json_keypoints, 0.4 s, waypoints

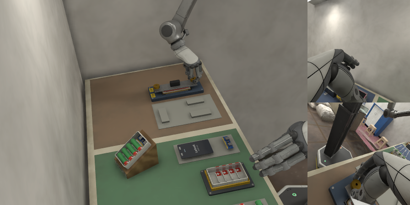R 186 -598 53, -1 0 -100, 0 100 0, 19, tips 15 28 134, 26 64 136, 7 63 136, -11 44 66. L 610 68 340, 53 -61 -59, -85 -35 -40, 104, tips 9 10 133, 25 -112 135, 7 -113 135, -11 -113 131. Base. Camera 1149 425 944, -48 -66 -58, -76 64 -10
{"right": {"points": [187.8, -598.4, 173.3, 186.4, -617.5, 53.2, 186.4, -578.7, 53.3], "thumb": [15.0, 28.5, 133.7], "index": [25.8, 63.8, 135.8], "middle": [7.3, 63.2, 135.5], "ring": [-10.5, 43.6, 66.3]}, "left": {"points": [546.6, 140.9, 410.9, 558.1, 46.2, 315.5, 662.7, 89.1, 365.5], "thumb": [8.8, 9.9, 133.1], "index": [24.9, -112.5, 134.8], "middle": [6.5, -112.5, 135.3], "ring": [-11.3, -113.2, 131.3]}, "base": [0.0, 0.0, 0.000]}

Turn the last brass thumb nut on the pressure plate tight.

{"right": {"points": [188.3, -599.7, 171.3, 178.2, -606.4, 51.3, 197.6, -592.4, 51.3], "thumb": [15.9, 45.0, 129.7], "index": [23.7, 53.6, 132.5], "middle": [6.5, 55.2, 132.3], "ring": [-10.5, 44.7, 61.5]}, "left": {"points": [547.1, 141.3, 410.5, 558.7, 46.5, 315.1, 663.3, 89.5, 365.2]}, "base": [0.0, -0.3, 0.000]}
